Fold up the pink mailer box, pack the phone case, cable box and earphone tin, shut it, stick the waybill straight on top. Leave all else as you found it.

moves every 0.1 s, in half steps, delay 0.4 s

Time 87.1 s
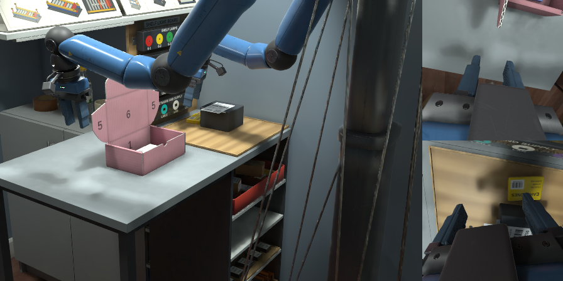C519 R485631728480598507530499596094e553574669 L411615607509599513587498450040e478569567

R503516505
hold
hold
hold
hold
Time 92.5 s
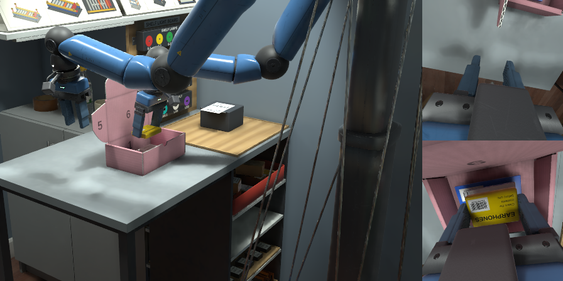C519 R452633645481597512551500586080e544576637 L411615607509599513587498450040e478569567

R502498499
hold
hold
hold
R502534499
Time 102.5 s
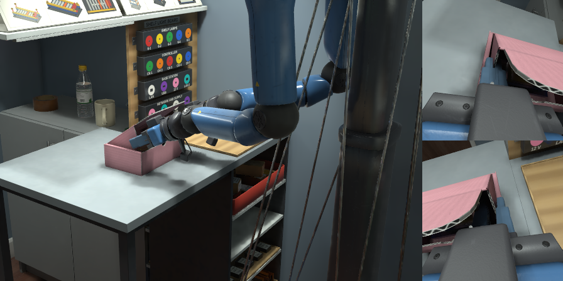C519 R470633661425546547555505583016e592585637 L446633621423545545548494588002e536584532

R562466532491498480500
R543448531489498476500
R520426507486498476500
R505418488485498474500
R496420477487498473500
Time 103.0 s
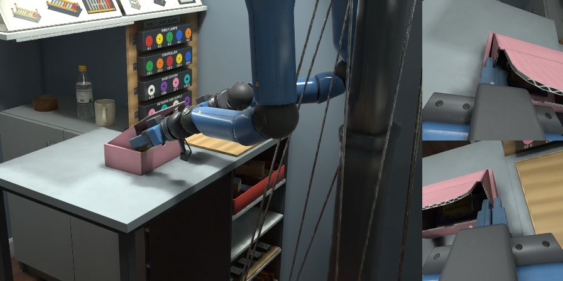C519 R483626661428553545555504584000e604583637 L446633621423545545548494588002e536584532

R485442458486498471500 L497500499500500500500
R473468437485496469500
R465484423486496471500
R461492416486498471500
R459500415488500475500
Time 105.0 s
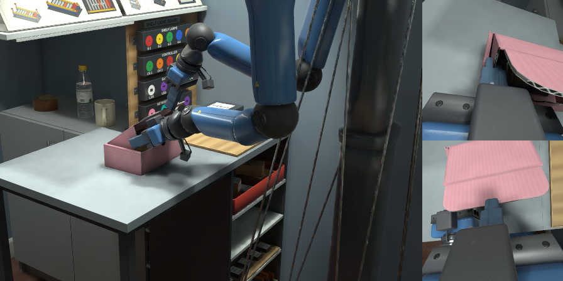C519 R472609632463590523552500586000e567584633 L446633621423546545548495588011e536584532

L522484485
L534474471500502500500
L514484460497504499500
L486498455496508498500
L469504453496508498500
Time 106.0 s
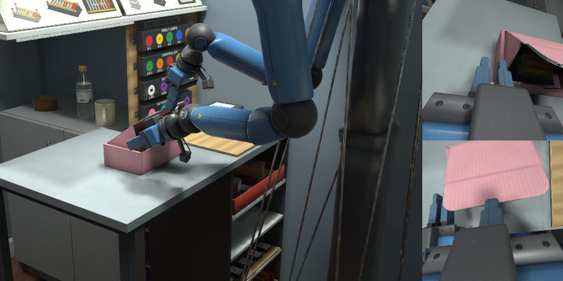C519 R472609632463590523552500586000e567584633 L445630608427549548554496584016e546581528

L450500529484528496500
L444500534481532495500
L442500535480534493500
L443500533482534492500
L444500532482534492500
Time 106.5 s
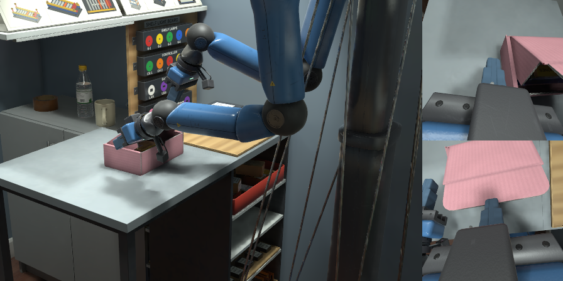C519 R472609632463590523552500586000e567584633 L434630612440557556570503571000e538585540

L453502534481532495500
L464504539481532495500
L483510542480532493500
L496514546483532494500
L504518548483534494500
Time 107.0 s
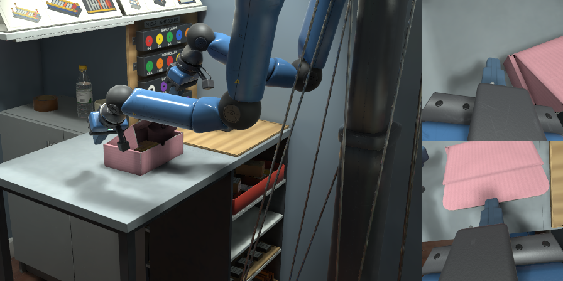C519 R472609632463590523552500586000e567584633 L418630621463570561589509544000e513584552

L507518549480534493500
L507518549481532495500
L507518549483532494500
L516522553483532494500
L527526560483532494500
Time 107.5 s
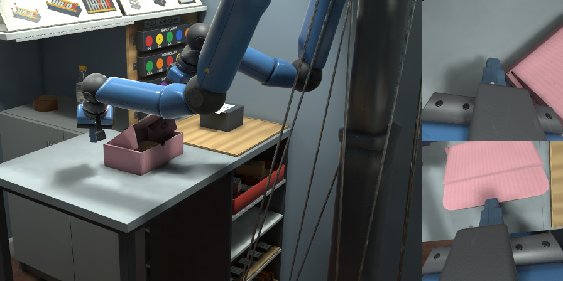C519 R472609632463590523552500586000e567584633 L417635636488583554599508509000e495578563

L545532567483528494500
L558534570486524496500
L556526546492516498500
L539510508
R503512498505500509500 L522502490
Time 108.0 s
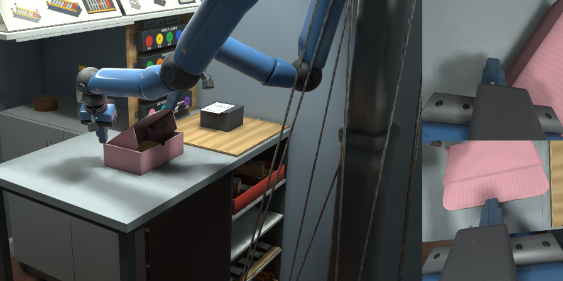C519 R472609632463590523552500586000e567584633 L423642650506591542598502482000e481567579

R509526492512500521500 L507500492500500500500
R511540491516500528500 L504500495
R510552494516500528500 L505500497
R502556499513500523500 L507502496
R491556505508500514500 L509502495
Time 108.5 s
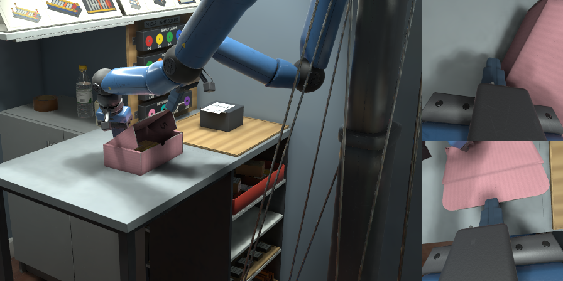C519 R473613631454584528552500585000e573585634 L432645655509592538597501474000e484567583

R487540505504500507500
hold
R494502501
hold
hold
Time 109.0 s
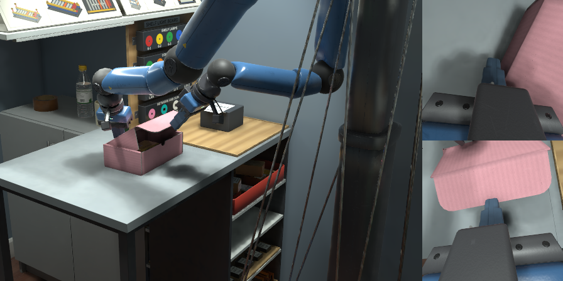C519 R474625631444575534552500585000e583586636 L432645655510592538597501474000e485567582

R489508504494500490500
R482514508487500477500 L503502498
R475508512483500475500
R472504516482500473500
R474504515485498474500 L502502499
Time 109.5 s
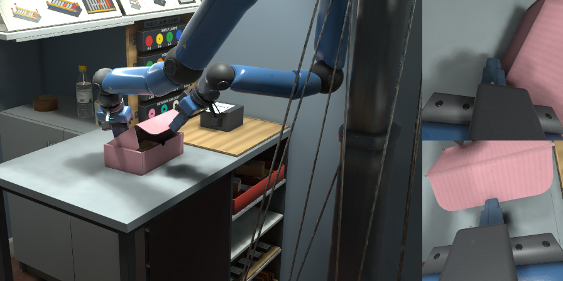C519 R473626632446577533552500585000e581585636 L433645655509592538597501474000e485567582

R477508513486500476500
R479508512486500480500
R479508512489500485500
R483510510495500491500
R490514506 L502504499
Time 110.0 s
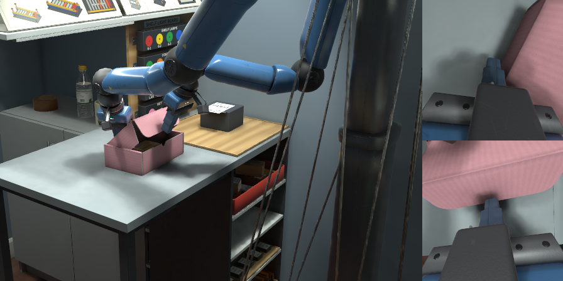C519 R467628635469593519552500585000e566584634 L433645655510592538597500474000e485567582

R497514502 L498508501503496505500
R502512499 L495514503507494512500
R503516498 L493518504510492513500
R501518497 L493518504510492513500
R501514497 L493516504508494514500
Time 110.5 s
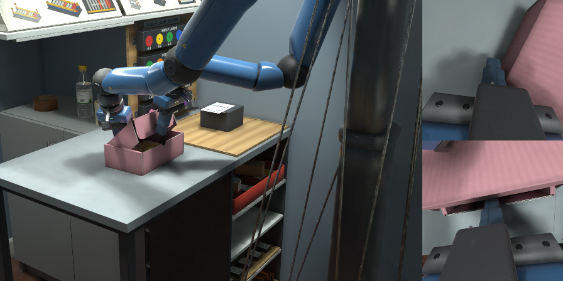C519 R465632637474595516552500585000e559582635 L432646655507592539597503476000e485568582

R500510500 L493514504507494512500
L496512505507496508500
L499510503
hold
hold
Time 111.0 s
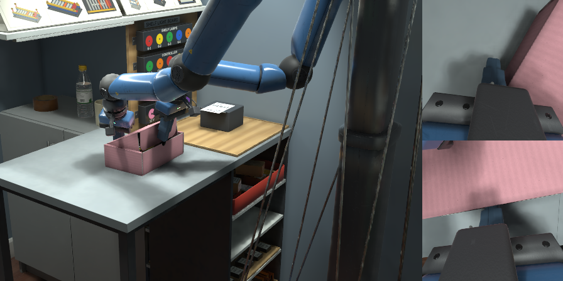C519 R466635636474595516552500585000e560582634 L430647656495590544597514481000e489571579

R526488485496500498500 L495512503506496506500
R552478470495498496500 L491514505509494511500
R540484477498498497500 L492512507509494516500
R514494492 L492510507508494514500
L495516503507496508500
L497522502
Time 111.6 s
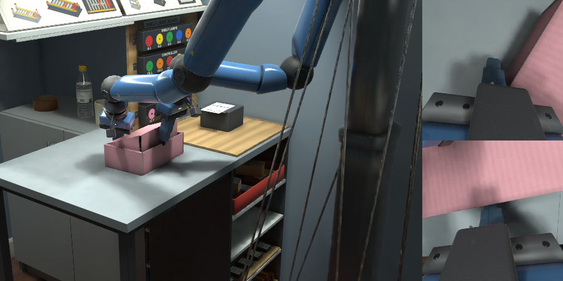C519 R470634634475596515552501586000e565583634 L429648656493589546597517483000e491572578

hold
L502516499
hold
hold
R534490520 L497490502
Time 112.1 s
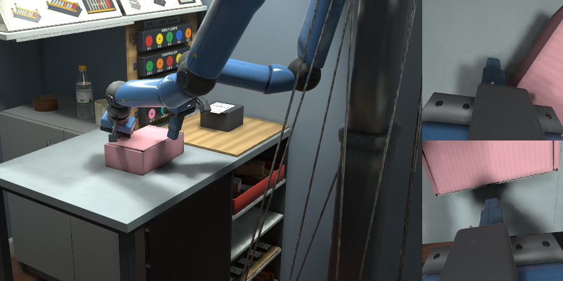C519 R473632632476596514551500586000e566584634 L428650657486586549596524486000e492573578

R569484537499502498500 L491464505
R586500534 L489428509504498502500
R593522521500500500540 L496410509503496498500
R593532514 L520428519506488487500
R592534512 L543456531509482476500
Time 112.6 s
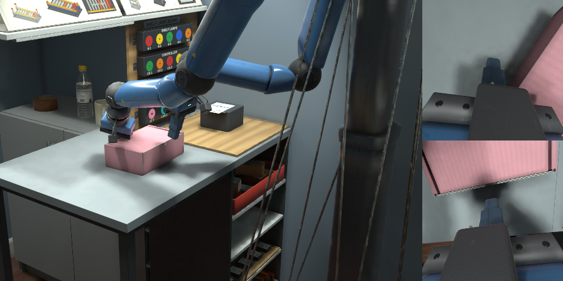C519 R478631634476596514551500586000e573585636 L428649658486586549596524486000e492574577

R589536511 L554480538509480472500
R588536512 L558490541508480470500
R590536513 L560494540510480469500
R585532511 L557494539509480472540
R552520507 L559494538509480472540
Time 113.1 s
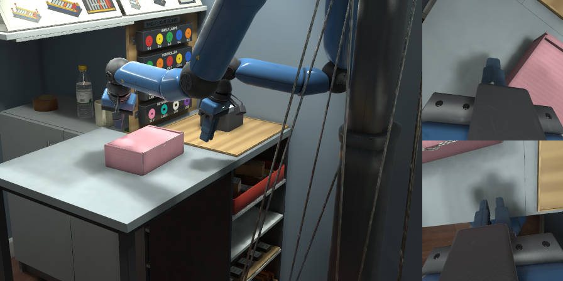C519 R506638640476596514552500586035e599584638 L434631664492585553599510499000e495575577

R517506502 L559492538511480471540
L558492536511482471539
L555494536509482472500
L554494538509480472500
L557492539509480472500
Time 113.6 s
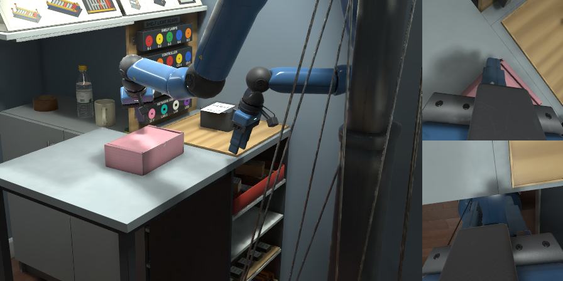C519 R522645643476596514552501586040e615580638 L449630674503581559597484517012e499575579

L559490538509480472500
L559490538509480472500
L557492539511480471500
R500500500 L554492538511480471500
L554492538509480472500
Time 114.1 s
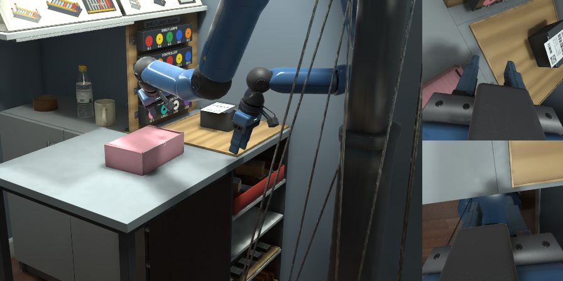C519 R522645642477596514552500586040e615580639 L465628685512573567585457531043e503576580

L556490537509482472500
L556490537511482471500
L556490537509480472500
L556492537509480472500
L554496538510480473500
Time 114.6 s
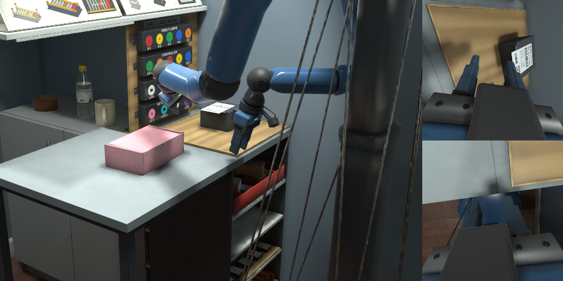C519 R522645642477596514552500586040e615580638 L482625697517561577560431541043e508577581

L545516534509482476500
L535534526507488480500
L519526512503494489500
L505508504
hold
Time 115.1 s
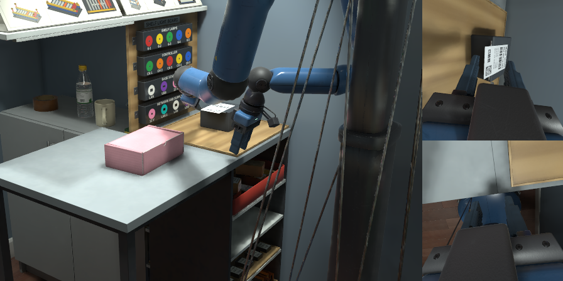C519 R522645642477596514552500586040e615580638 L496625707517549585531415543043e512576584

L501500497500500500500
L503500501
L509510516
L518518531
L517518530500498500500
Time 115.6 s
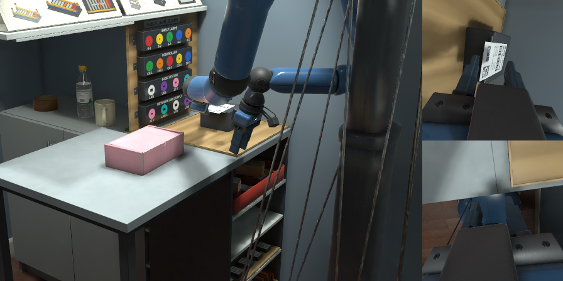C519 R522645642477596514552500586040e615580638 L499629709517547586526413543043e513576586

L511512519
hold
L498496497
L496494493
hold
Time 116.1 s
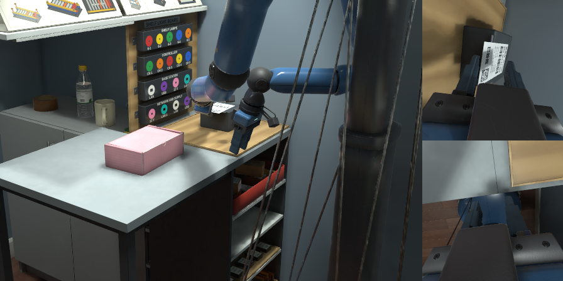C519 R522645643477596514552500586040e615580638 L502632714516547587525413543043e513572593

hold
L501500502500500500460
L501500502500500500460
L500498500500500500460
hold
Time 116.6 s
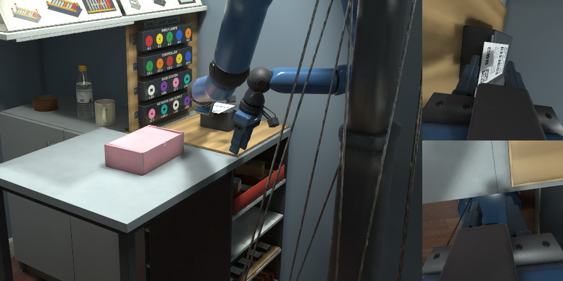C519 R522645642477596514552500586040e615580638 L502632714516547587525413543043e513572592

hold
L500500500500500500469
hold
hold
hold
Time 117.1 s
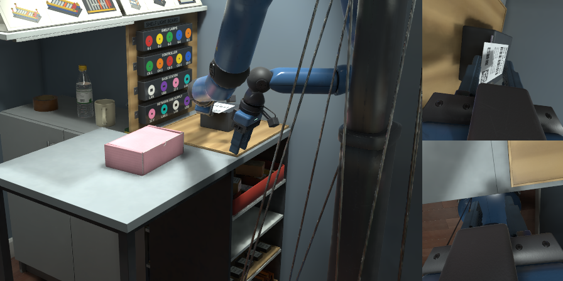C519 R522645642477596514552500586040e615580638 L502632714516547587525413543017e513572592

hold
hold
hold
L503486505498500501500
L503472510
L506464515
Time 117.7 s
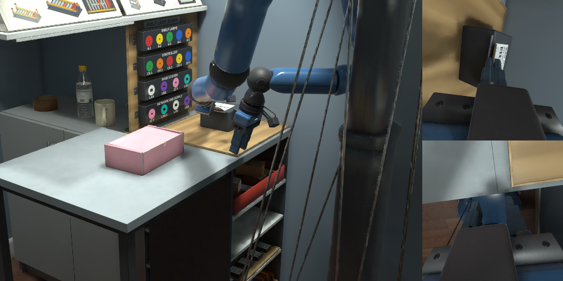C519 R522645642477596514552500586040e615580638 L502632714516547587525413543000e513572592

L511462515
L512454516
L510448517
L510440517
L505438509
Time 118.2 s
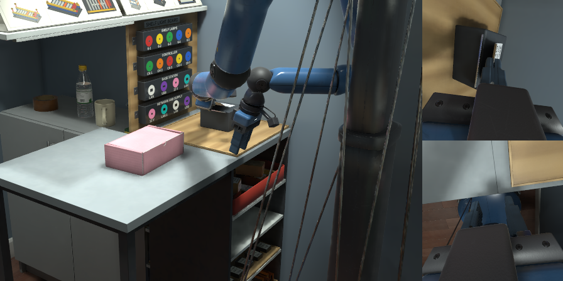C519 R522645642477596514552500586040e615580638 L503624717516548586526414543000e514572592

L480464472
L452492433498500501500
L439504413
L435506410
L436506412498500501500
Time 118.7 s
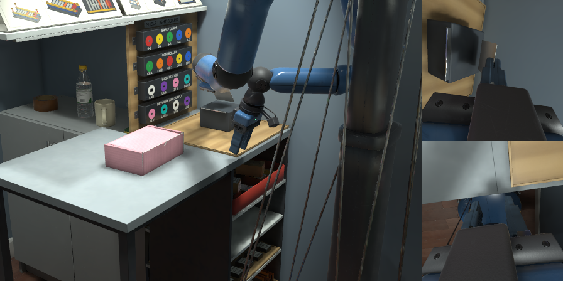C519 R522645643477596514552500586040e615580638 L505611719516548586526414543000e514574590

L437506414
L440506415498500501500
R495498503 L440506415498500501500
R461488516499500498500 L437506414498498501500
R425478529497500495500 L437506414498498501500
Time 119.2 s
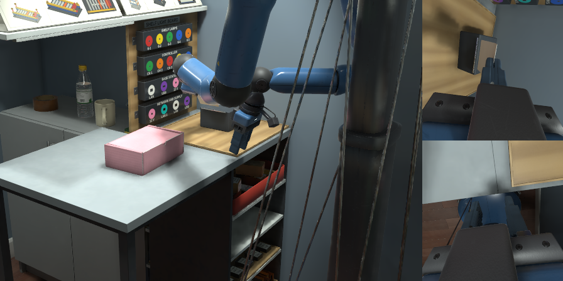C519 R522645642477596514552500586040e615580638 L488612696515550586527415545000e513581571

R406474537499500494500 L434508413498500501500
R404474538499498494460 L435508415498500501500
R407472539497498495500 L435508415
R410472540497498495500 L438506416497498502500
R412472539497500495500 L440506415
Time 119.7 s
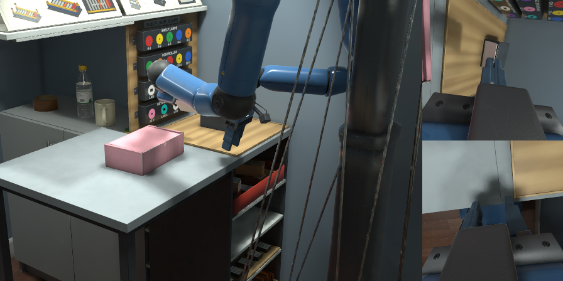C519 R508641648479597512552500586040e600584636 L469613669514551585527416547000e514584560

R411470537498500497500 L443506420
R410472535498498497500 L462504450
R408472536497498495500
R407472539497500495500
R415474537498500497500
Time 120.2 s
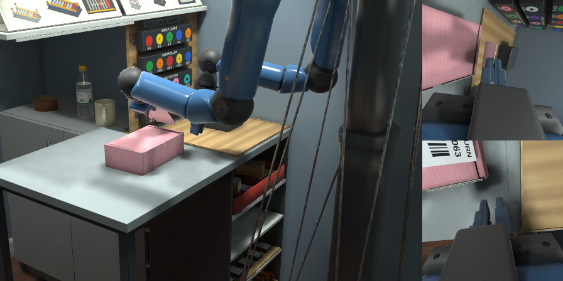C519 R483634659484598509551500586000e571584639 L452615646512553584527417548000e513584554

R450484522
R485494506500500500500 L502498499
R502498499
hold
hold
